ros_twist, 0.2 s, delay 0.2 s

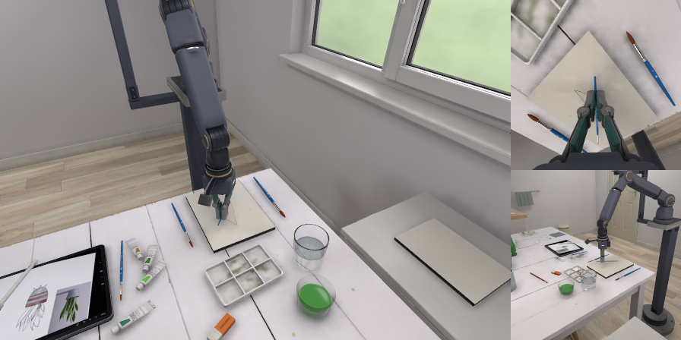R 564 -112 48, 1 0 -100, -64 -77 0, 2. Camera 1123 -309 600, -72 38 -57, 46 89 1

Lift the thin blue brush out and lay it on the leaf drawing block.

twist: {linear: {x: 0.000, y: 0.000, z: -0.022}, angular: {x: 0.01, y: 0.00, z: 0.00}}
gripper: {position: 0.000}
